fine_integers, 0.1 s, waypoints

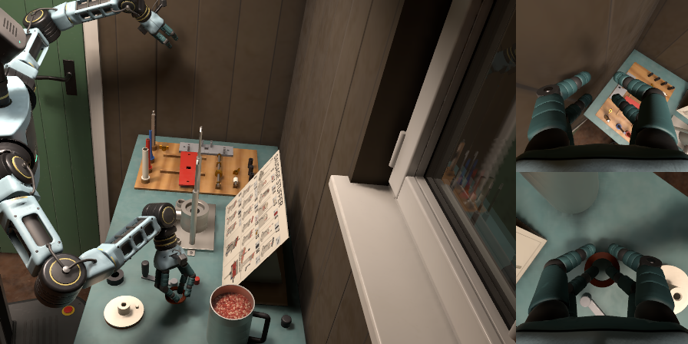R 450 -386 846, 16 -48 -86, -95 -31 0, 16, tips 19 -16 131, 19 16 131, -19 13 130, -19 -13 130. L 579 463 1227, 66 24 -71, 34 -94 0, 30, tips 19 23 131, 19 -23 131, -19 -23 131, -19 23 131. Base. Camera 236 -1233 1870, 34 75 -57, 93 -33 13
45037,-38583,84589,22425,-16180,6095,1604,1858,-1604,13082,1857,1620,13072,-1857,1289,13028,-1857,-1267,13027,57946,46313,122707,-27415,-4873,-11380,2973,1857,2305,13131,1857,-2288,13112,-1857,-2287,13111,-1857,2295,13110,0,0,0

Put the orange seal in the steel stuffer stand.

46872,-22305,88854,26522,-10182,7465,1606,1858,-1627,13086,1857,1667,13074,-1857,3488,13428,-1857,-3570,13428,57930,46299,122677,-27432,-4882,-11388,2980,1857,2320,13135,1857,-2286,13152,-1857,-2287,13152,-1857,2291,13150,20,-48,11
